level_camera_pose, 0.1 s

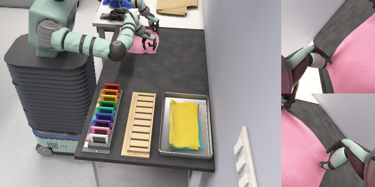R 46 952 1343, -1 100 0, 100 1 -6, 21, tips 13 16 105, 13 63 105, 5 36 63. L 72 960 1536, -1 100 0, -100 -1 7, 0, tips 14 -44 102, 14 -56 105, 6 -38 53. Base. Camera 973, 0 70 72, 100 0 0
R511738586499600500600501494021t500500500i500500500m500500500 L518740634499600500400499507000t500500500i500500500m500500500 B500500500

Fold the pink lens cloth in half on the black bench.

R511739586499600500600501494022 L518740634499600500400499508000t500497498i501506498m500501500
